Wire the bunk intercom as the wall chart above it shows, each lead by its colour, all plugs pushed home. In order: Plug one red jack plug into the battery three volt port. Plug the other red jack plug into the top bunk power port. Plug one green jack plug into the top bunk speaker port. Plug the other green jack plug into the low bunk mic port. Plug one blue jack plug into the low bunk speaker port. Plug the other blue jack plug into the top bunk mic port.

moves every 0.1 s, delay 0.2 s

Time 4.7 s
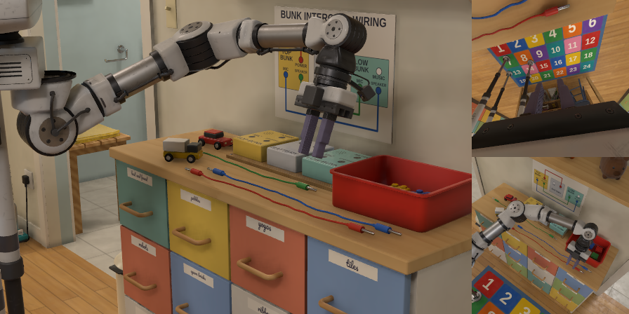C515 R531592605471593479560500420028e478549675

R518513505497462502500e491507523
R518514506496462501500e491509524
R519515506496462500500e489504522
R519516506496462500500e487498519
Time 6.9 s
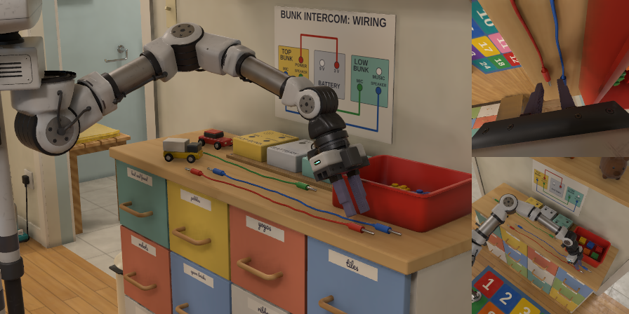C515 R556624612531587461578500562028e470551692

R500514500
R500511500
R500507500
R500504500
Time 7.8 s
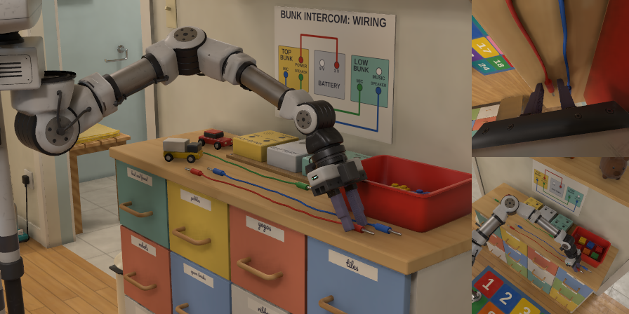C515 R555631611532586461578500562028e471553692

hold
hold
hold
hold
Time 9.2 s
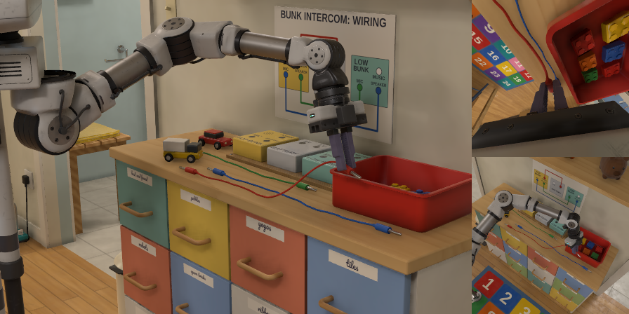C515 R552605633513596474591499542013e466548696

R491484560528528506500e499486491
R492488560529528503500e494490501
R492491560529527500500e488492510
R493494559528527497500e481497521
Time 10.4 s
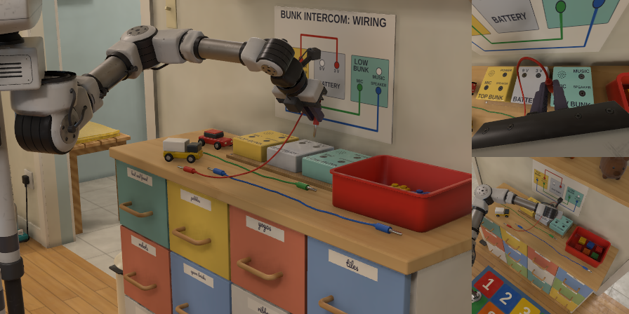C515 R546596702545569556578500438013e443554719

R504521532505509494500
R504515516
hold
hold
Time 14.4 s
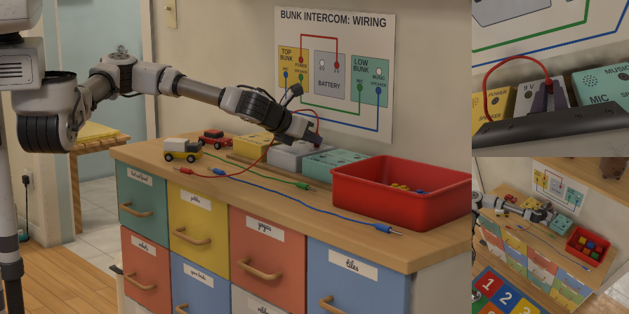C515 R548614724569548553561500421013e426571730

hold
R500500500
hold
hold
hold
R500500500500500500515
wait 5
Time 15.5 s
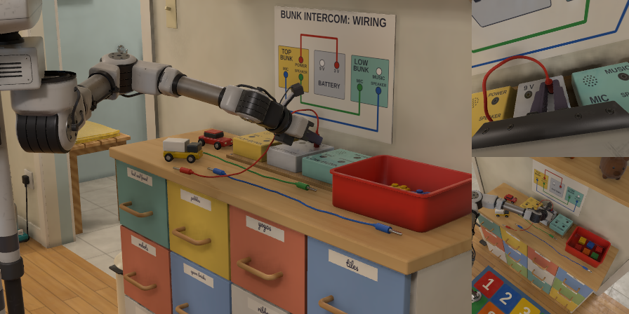C515 R548614724569549553561500421013e426571730

hold
hold
R490493493
R478485486
R461477480498503502500
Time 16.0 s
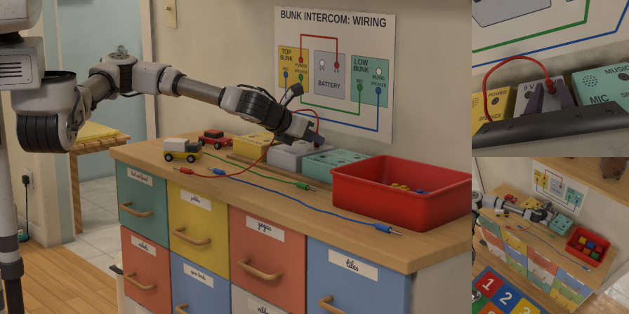C515 R548614724569549553561500421028e426571730

R449476480496506506500e452472503
R441478483492513513500
R440482486488519519500
R445487491487523523500e438483494
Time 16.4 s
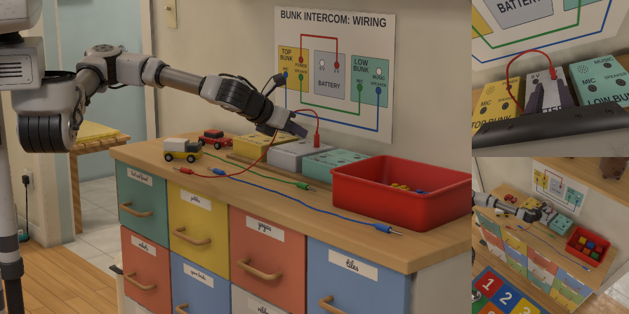C515 R538608718570551551559500419028e414564732

R451490493488524525500e457500497
R456494495490525526500e475506499
R458496497492526527500e490502499
R460498499495526528500
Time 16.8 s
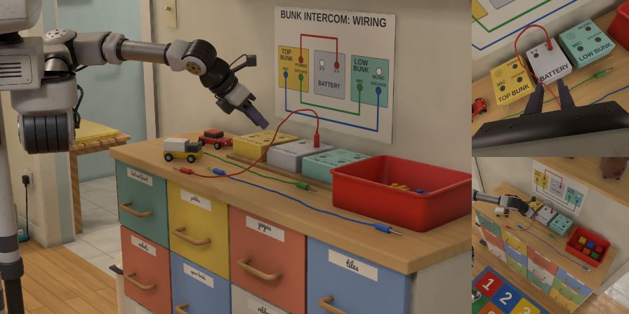C515 R514602714563574525536501407028e391557730

R462500500497526528500
R464502501500525528500
R465504502502525528500
R466506503505525528500
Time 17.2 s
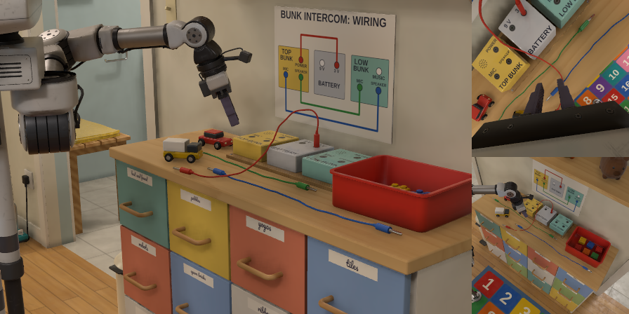C515 R498600713535594502503501400028e389556729

R467509504508525528500
R467513504510525527500
R468518505512525526500e520496499
R468529505514524524500e517502501
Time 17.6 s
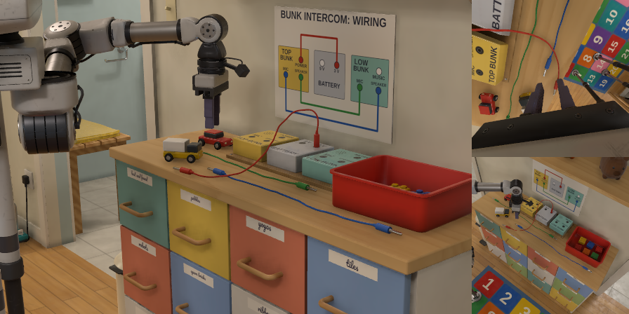C515 R484602714498600501468501405028e396551728

R471538505514521521500
R480539504510514513500
R490533502505507506500
R496521501
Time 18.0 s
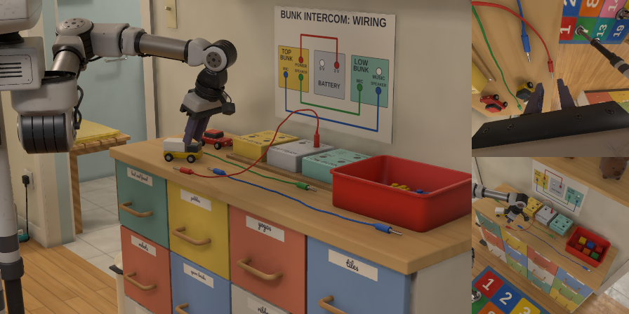C515 R469614717466590528436500423028e403550728

hold
hold
hold
hold
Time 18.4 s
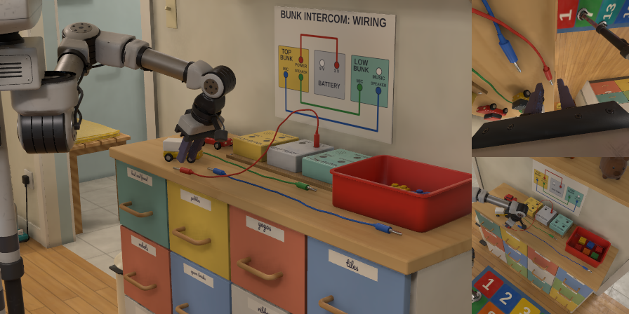C515 R467623717464586535431500428028e405553729

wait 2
R500507501
R499515503
R499519503
R500517502
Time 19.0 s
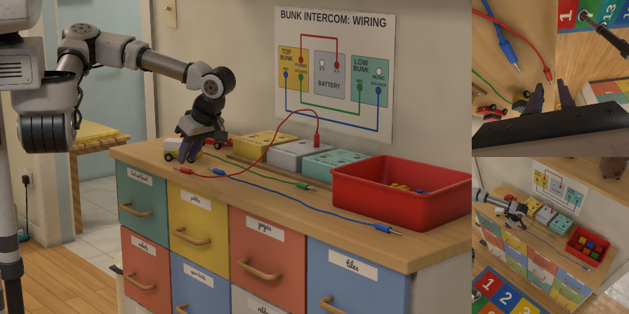C515 R467624717464587534431500427028e405553729

R500513500
R500508500
hold
R500501500
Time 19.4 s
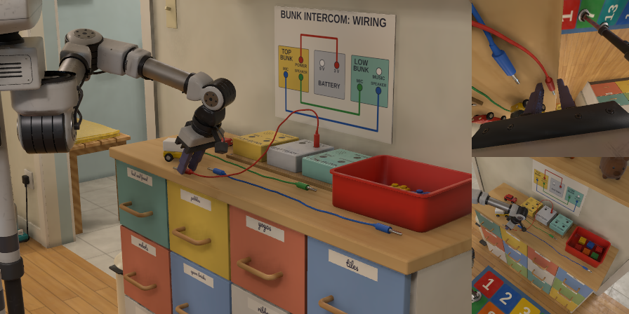C515 R467631718464587534431500427028e406557730

R500501500500500500472
hold
hold
hold
hold
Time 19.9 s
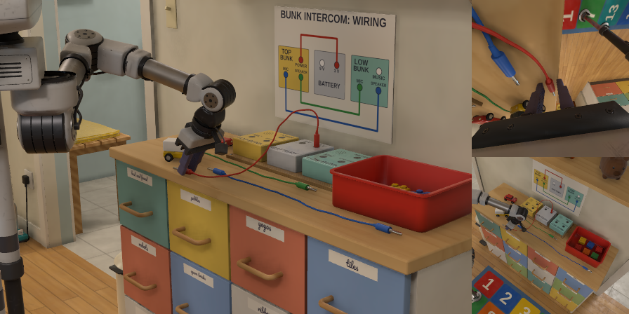C515 R467631718464587535431500427018e406557730

hold
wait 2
R501486501
R504470502499499500500
R512452506497495496500
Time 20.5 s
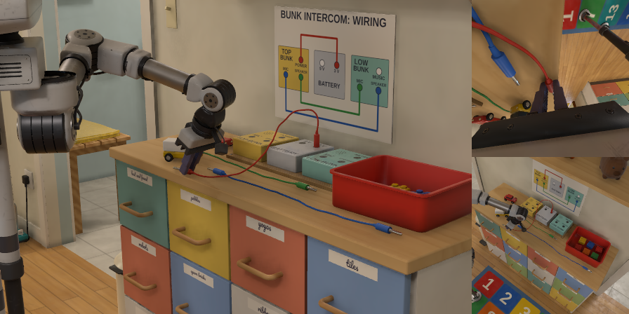C515 R467631718464587535431500427012e406557730

R521444511493490492500
R530447515489483485500
R534457517486478479500
R536469518486475474500
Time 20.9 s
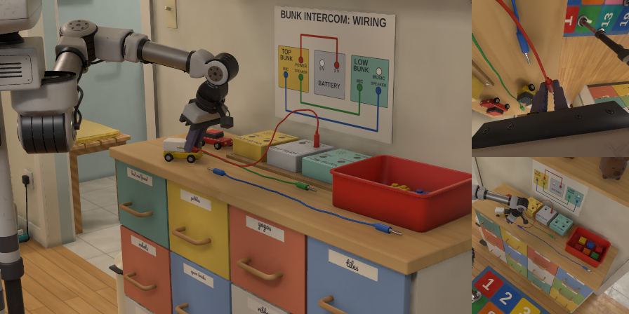C515 R470618720466589530434500425012e404550728

R535477518488474472500
R534483517491473472500
R534487517494473471500
R534490517497474470500
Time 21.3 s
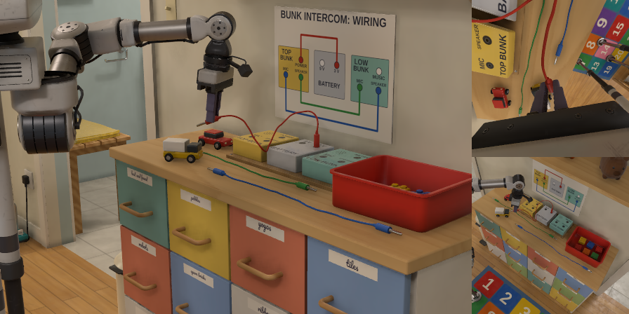C515 R485601727493600503465500406012e399553729

R534493517499474470500e477522504
R535496517502473470500
R536498518505473470500
R536501519508473471500
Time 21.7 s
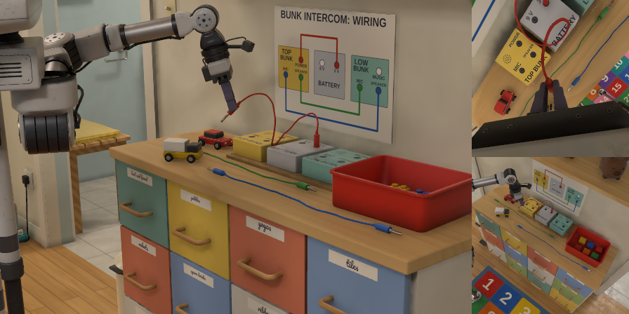C515 R499596734532595501501501400012e391560731

R537504520510474471500e498510502
R539510521513474473500e510508504
R540514521514476475500e525502504
R536519517511483482500e529507505
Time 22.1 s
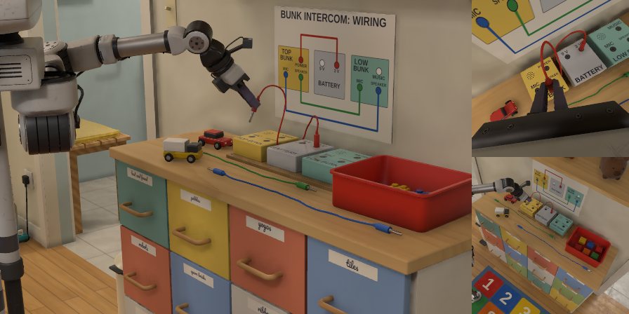C515 R511595740559577522534501406012e386564731

R527522513507491490500e526515505
R515518508503496496500e516516504
Re505508502
hold
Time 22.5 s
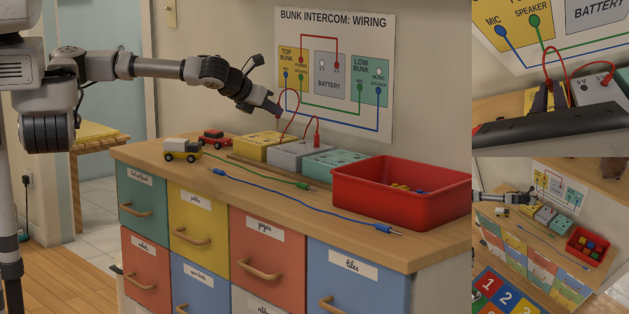C515 R526601748569553550559500419012e397568733

hold
hold
hold
hold
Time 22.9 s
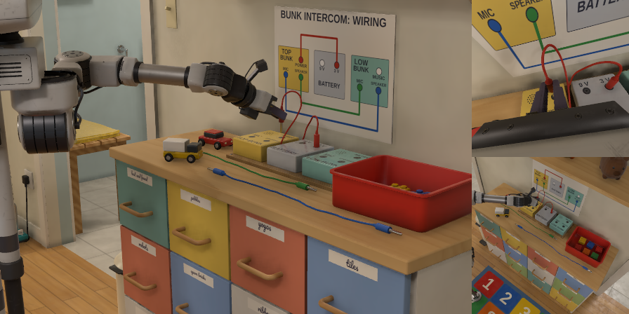C515 R529604749569550552560500420012e398570734

R501503500501500499500
R501505501502500498500
R500506501
R500506501
R500506500
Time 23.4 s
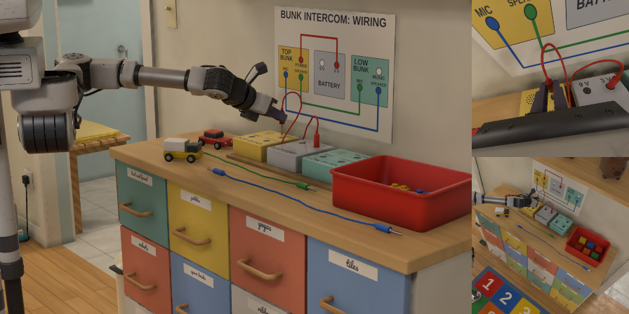C515 R529606750570548553560500420012e398571734

R500506500
R500505500
R500505500
hold
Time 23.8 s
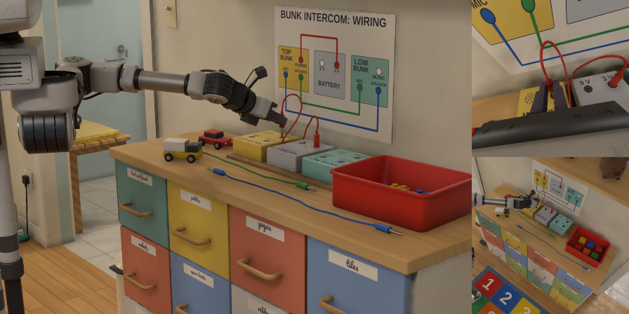C515 R529608750570548553560500420012e398573734

hold
hold
R500505500500500499500
R500510500
R500515499e498508501
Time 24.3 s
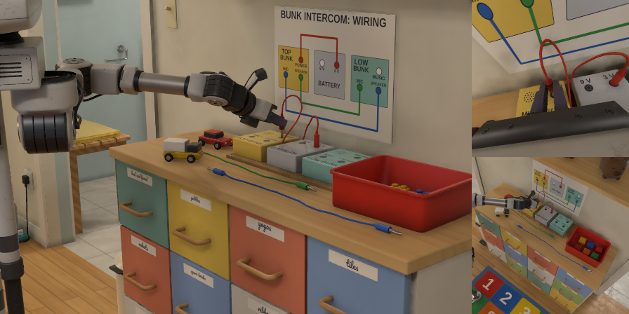C515 R529609750570548553560500420012e398574734

R500520500
R500521500
R500525500
R500520500
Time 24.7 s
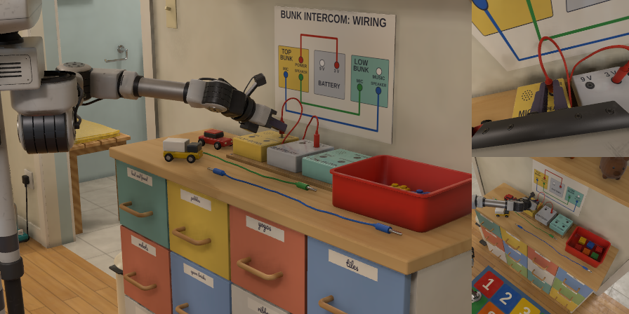C515 R529612750571546554560500420012e398577735

R500514499
R500507499
R500500499
R500499499
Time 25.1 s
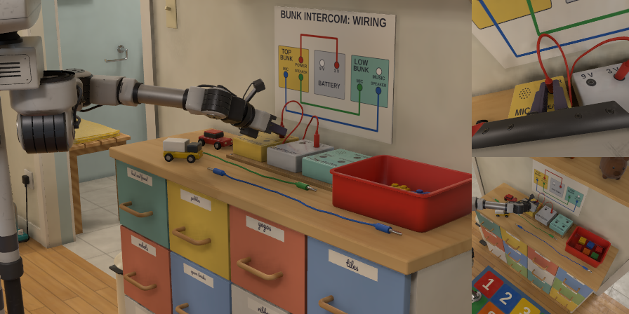C515 R529615750572544554560500420012e398581735

hold
hold
R500498499500500500516
hold
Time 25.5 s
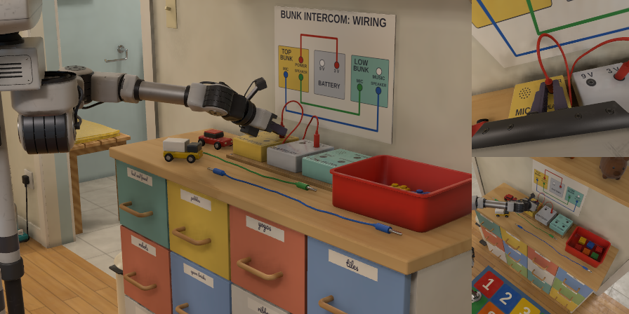C515 R529615750570547553561500420012e398579735

hold
hold
hold
hold
hold
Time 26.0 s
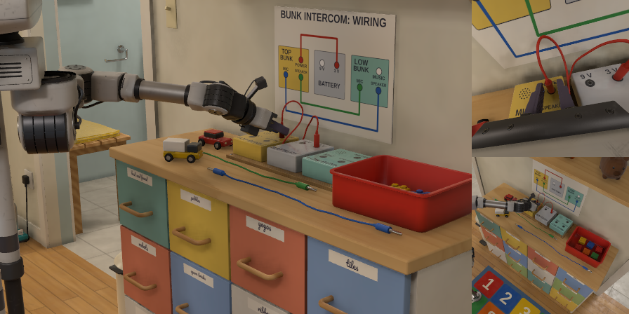C515 R529614749570547553560500420028e398578735

hold
R489494495e489492499
R476486490499501501500e476484497
R458477491497505503500e456470491
R448475497494509507500
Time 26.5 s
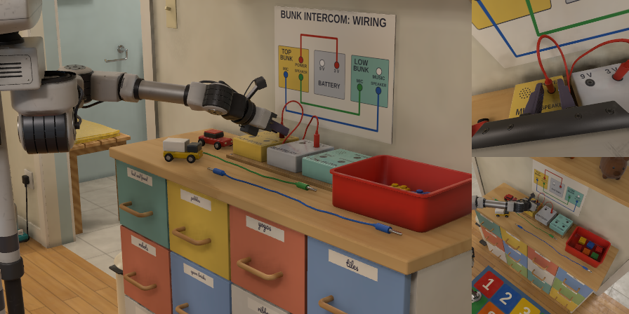C515 R529614749570547553561500420028e397578734

R448480505492514512500e445454478
R457485510491517516500e459466480
R463489513491520517500e473491488
R466492515491522519500e486507497
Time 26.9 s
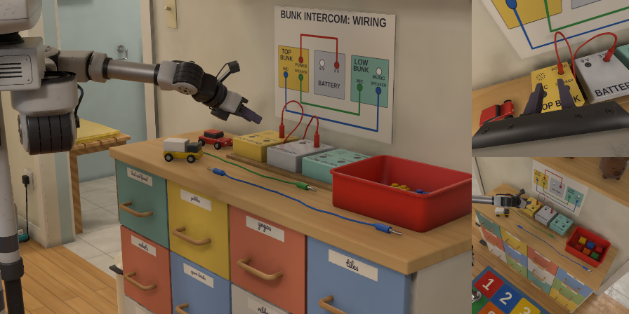C515 R509605748570557542551500414028e377563729

R466493517492524521500e501509503
R467495518493526524500
R467497520495527526500
R468499522498528527500
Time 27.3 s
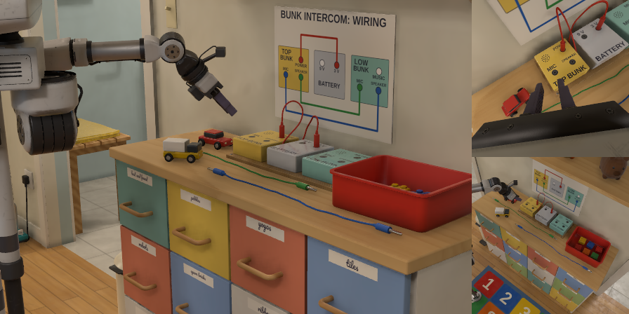C515 R494601754560578517525501403028e370562726

R469500523500528528500
R470503524503527528500
R471504524506527527500
R471507525509527526500
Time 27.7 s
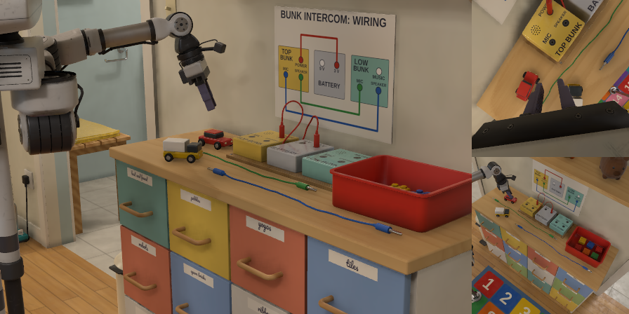C515 R481601763530595497488500401028e381559729

R472509526511527526500
R473513527513527525500
R474517528516527523500
R474528528518526521500
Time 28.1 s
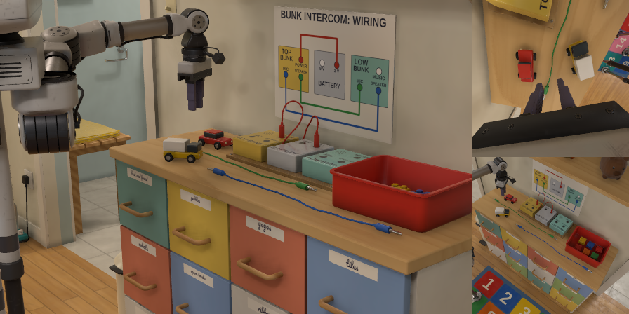C515 R471603772498600501457500410028e393554729

R475537528518524519500
R483541520513517513500
R491536511506509506500
R496523504
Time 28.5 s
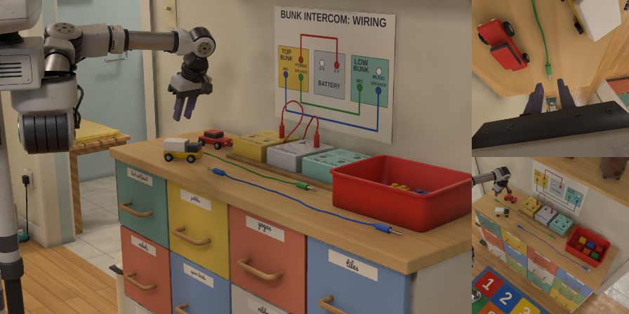C515 R460614784472590533425500434028e393553729

hold
R500501500501500500500
hold
hold
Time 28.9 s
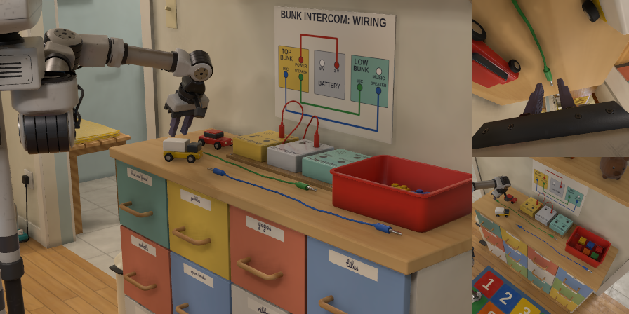C515 R457624787470587540420499441028e392556730

hold
hold
R500507501500500499500
R500513503
R499517503
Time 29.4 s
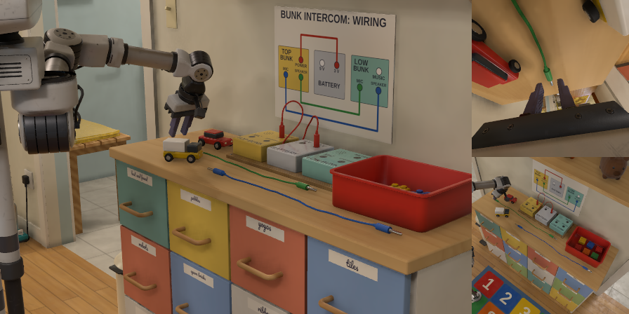C515 R457624787470586540419500441028e392556730

R500515501500501500500
R500512500
R500508500
hold
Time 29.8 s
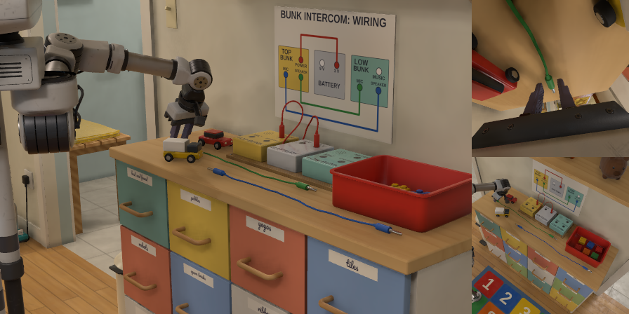C515 R457630788471587540419500441028e392559731

hold
hold
R500501500499500500472
hold
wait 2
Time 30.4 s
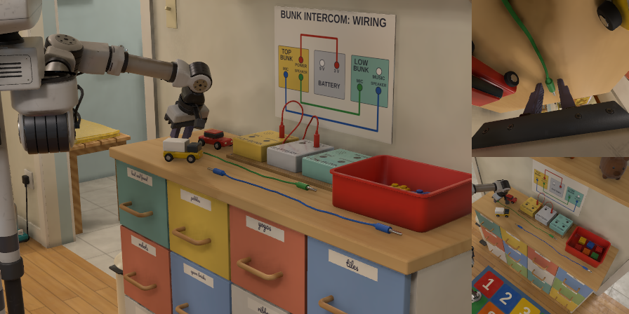C515 R457631788471587541419500441028e392560731

hold
hold
hold
hold
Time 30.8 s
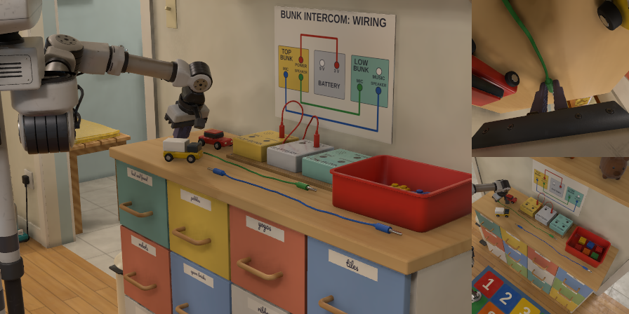C515 R458631788471587540419500441012e392560731

R501488499
R503472497500499500500
R511454490497496497500
R519446482493491494500
R528449476488484489500
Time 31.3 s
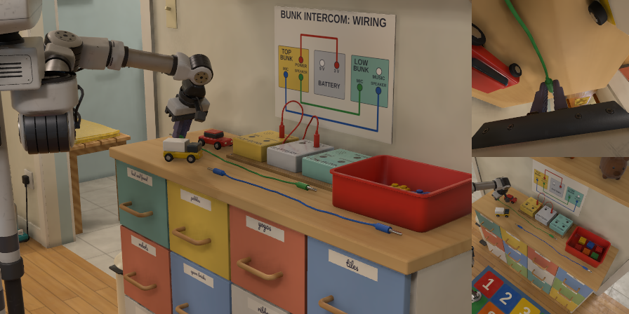C515 R458624787471587540420500441012e392557730

R532458472485477485500
R532469471484474481500
R531476472485474479500
R530482474487474477500
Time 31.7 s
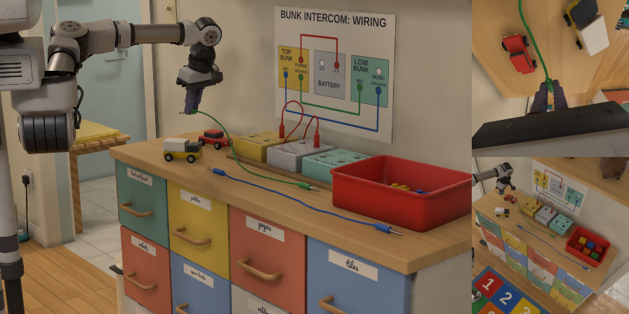C515 R467607779477595521433501426012e398551729

R530486475489474476500
R529489475491473475500
R529492475493473474500
R530494476496473474500
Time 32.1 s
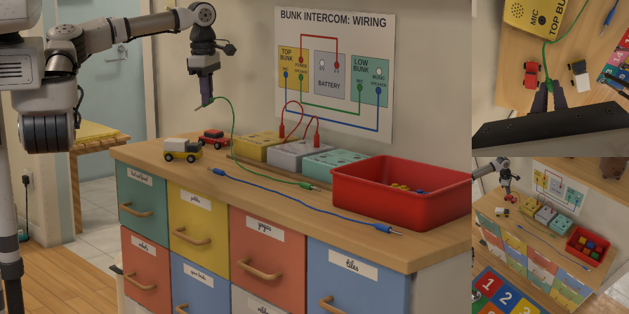C515 R480599768504600499465501406012e396553729

R531496477499474474500
R531498477502474473500
R531499478504473473500e470502493
R531501478507474475500e480495493
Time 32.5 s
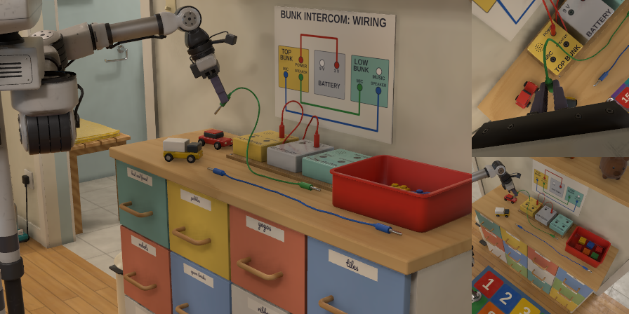C515 R493596756543590503506500400012e383557729

R531504478508476477500e493501498
R531509479510477479500e507507504
R532512481511479480500e522517511
R531514483510482483500e532522514
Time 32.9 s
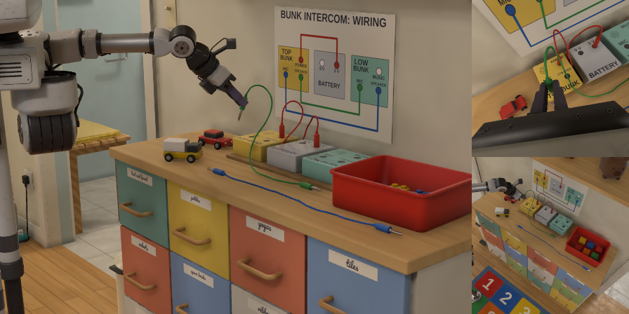C515 R505596748565570529541500409012e376556727

R527518489507488488500e533525513
R520520495504493494500
R510513499
hold
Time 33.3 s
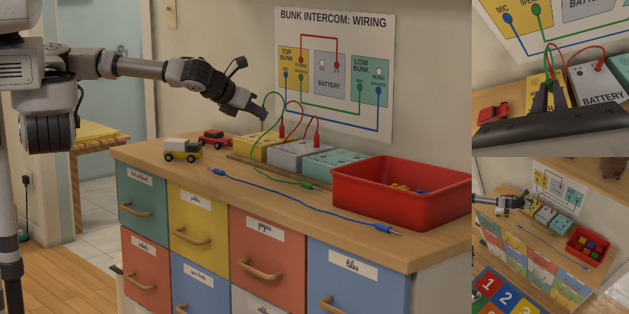C515 R517602742569552551559500420012e386564731

hold
hold
hold
hold
hold
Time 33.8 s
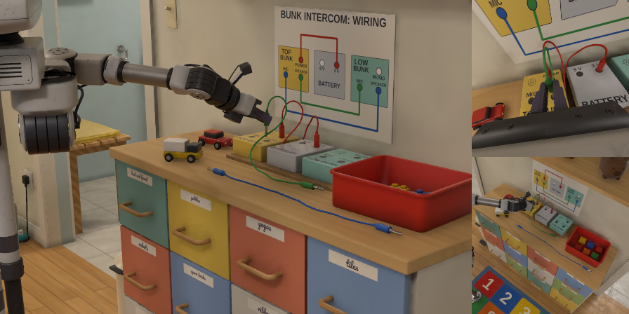C515 R518605742569551552560500420012e390567733

R500502500502500497500
R499503500503500495500
R499505500
R500505501
R500506500
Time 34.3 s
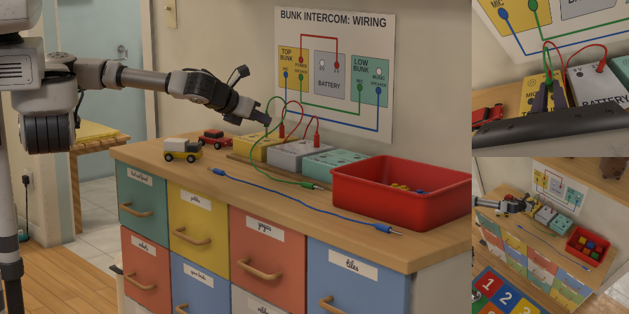C515 R518605742571546553560499420012e389570733

R500506500
R500506500
R500505500
R500504500
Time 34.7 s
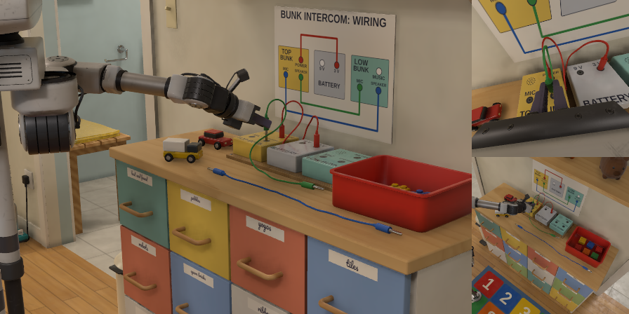C515 R518607742571546553560499420012e388573733

hold
hold
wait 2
R500505499
R500510499
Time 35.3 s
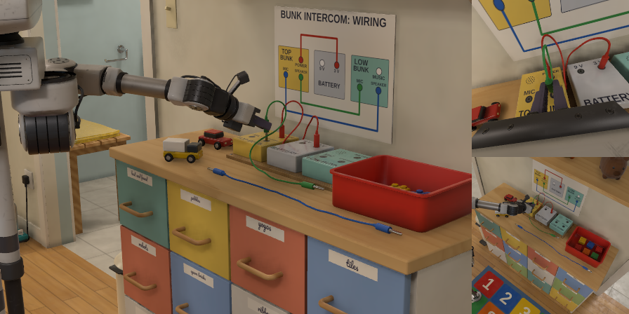C515 R518609742571546553560499420012e389574733

R500515499e501508501
R501519499e503508501
R500522499
R500524499
